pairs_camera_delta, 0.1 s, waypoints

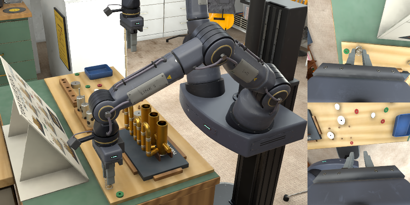R -85 -213 1422, -1 88 48, -44 -44 79, 30. L -124 204 1025, 0 88 48, -44 -44 79, 21. Base. Camera 1583, 1 -88 -48

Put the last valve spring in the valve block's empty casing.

R: position x=+0 y=+0 z=+1 rotation rx=-0.1 ry=-0.2 rz=-0.3 | L: position x=+5 y=-22 z=-2 rotation rx=-0.1 ry=-0.1 rz=+0.0 grip=-2
